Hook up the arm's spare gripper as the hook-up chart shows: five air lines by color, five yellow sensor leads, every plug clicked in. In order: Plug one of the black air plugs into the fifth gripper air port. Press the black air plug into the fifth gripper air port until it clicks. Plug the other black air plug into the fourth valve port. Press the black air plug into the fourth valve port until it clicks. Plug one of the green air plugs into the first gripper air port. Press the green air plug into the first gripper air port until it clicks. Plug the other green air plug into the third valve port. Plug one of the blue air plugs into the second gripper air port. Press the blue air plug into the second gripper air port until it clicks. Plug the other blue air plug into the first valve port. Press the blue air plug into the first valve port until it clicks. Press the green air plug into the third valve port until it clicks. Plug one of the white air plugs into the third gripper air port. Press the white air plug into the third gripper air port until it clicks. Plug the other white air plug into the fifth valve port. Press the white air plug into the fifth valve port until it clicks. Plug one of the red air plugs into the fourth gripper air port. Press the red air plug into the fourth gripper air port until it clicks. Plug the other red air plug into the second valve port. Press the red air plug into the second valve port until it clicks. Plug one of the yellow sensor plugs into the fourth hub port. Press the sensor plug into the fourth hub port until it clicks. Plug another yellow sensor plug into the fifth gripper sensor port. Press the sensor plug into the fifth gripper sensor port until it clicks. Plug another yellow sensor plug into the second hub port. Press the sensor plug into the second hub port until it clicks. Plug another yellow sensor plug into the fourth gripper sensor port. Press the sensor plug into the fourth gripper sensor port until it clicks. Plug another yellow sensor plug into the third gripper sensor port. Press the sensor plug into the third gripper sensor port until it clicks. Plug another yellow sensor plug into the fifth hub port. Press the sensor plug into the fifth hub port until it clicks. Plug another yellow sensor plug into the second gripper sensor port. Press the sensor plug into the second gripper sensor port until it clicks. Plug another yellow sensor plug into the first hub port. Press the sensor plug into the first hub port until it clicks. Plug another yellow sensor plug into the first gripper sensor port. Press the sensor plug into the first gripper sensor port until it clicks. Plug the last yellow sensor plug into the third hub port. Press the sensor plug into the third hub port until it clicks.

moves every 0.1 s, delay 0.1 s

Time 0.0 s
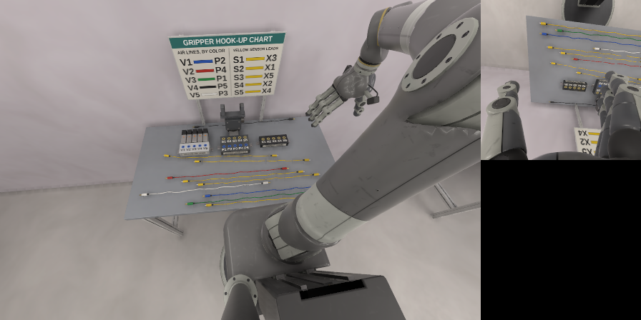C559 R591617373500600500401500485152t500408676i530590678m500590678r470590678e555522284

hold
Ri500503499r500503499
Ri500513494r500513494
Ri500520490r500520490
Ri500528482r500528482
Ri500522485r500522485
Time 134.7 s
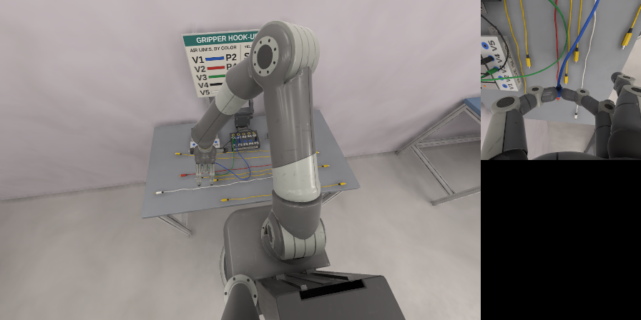C559 R456692360483598506510508401005t500482659i530599674m500510661r470600674e519544333

R482499529505492484500m500478485e465518506
R483499529506492484500e464520505
R482500528506492484500t500515490i500499501m500477484r500498501
R482500528506492484500
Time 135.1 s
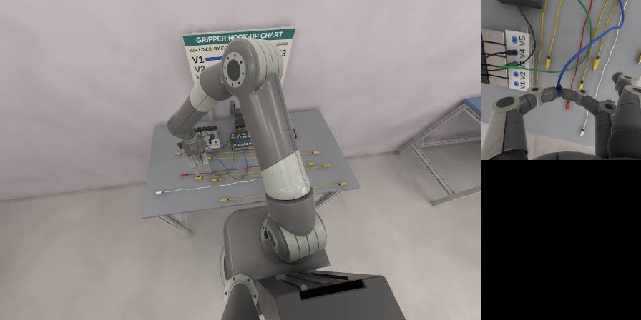C559 R448691374508599514526511404005t500482659i530601673m500510661r470602673e505552335

R483500528505492484500t500516490i500498501m500476483r500497501
R483501528505492484500
R483501528506492484500t500517489i500497501m500474482r500498501
R483501528506491484500
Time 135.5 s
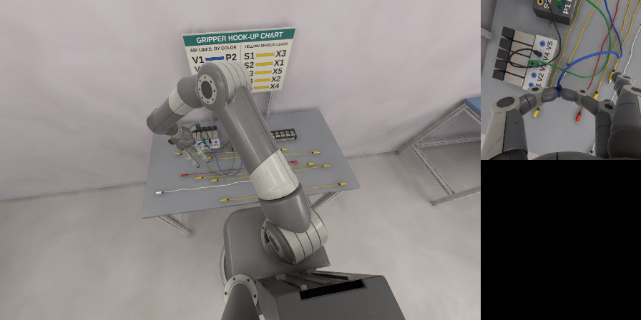C559 R440690387529593523540510409005t500482659i530599674m500510661r470599674e489564337

R484501528506491484500t500518488i500497501m500473481r500498501
R484502528506491485500
R485505526505492485500i500498501m500473480r500497501
R488510522505492486500
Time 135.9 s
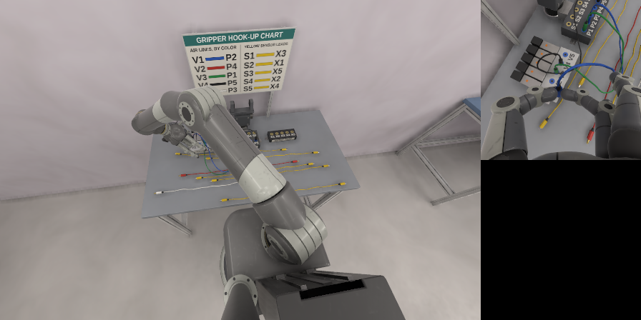C559 R434690398545583534552506415005t500482659i530597675m500510661r470597675e475580336

R490516516505493488500t500520487i500499501m500472479r500498501
R494522510504494489500
R497526506503495491500
R500526503503496494500
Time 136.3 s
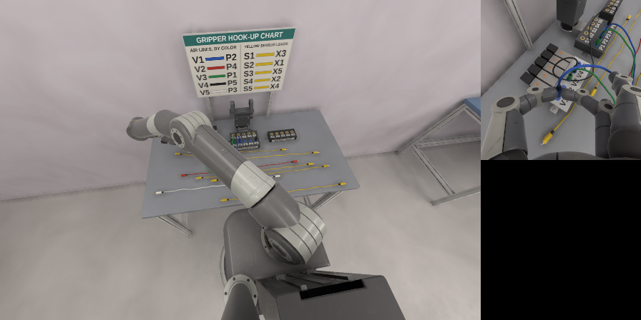C559 R428695407557569545562499422004t500482659i530595676m500510661r470595676e464600333

R501522500502497496500t500519488i500499500m500473481
R501515499501497497500t500517489i500498501m500475483r500499501
R500509499t500514492i500496502m500480488r500496502
Rt500511494m500484491
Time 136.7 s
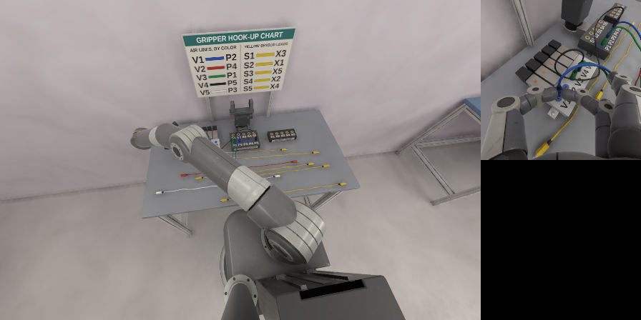C559 R428704408560563549565497424004t500482659i530594676m500510661r470594676e461611331

Ri500499500r500499500
Ri500501499
hold
Ri500502499r500502499
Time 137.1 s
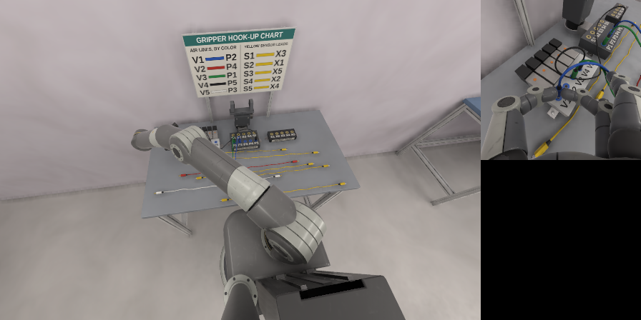C559 R428705408560563549566497425004t500482660i530592677m500510661r470592677e461611331

hold
R501500500
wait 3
R500501500502500498500
R500502499504500497500
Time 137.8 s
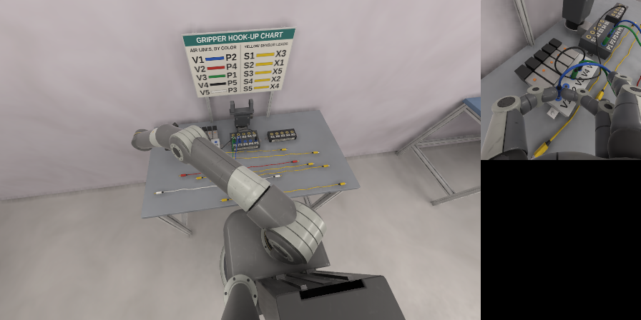C559 R428705408559563549566497425004t500482660i530594676m500510662r470593677e461611331

R499504498505500496500t500512493m500483490r500501500
R499503499506500495500t500511493m500484490
R499505499505500496500
R499505499504500498500
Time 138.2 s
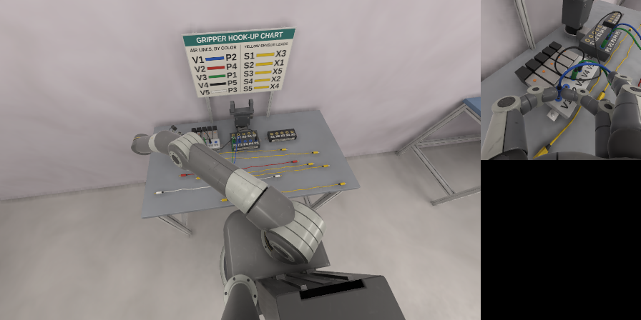C559 R428706408563556554566498425004t500482660i530594676m500510662r470594676e458617328

R500506500
R501506500
R501507500
R500507500t500512493m500482489
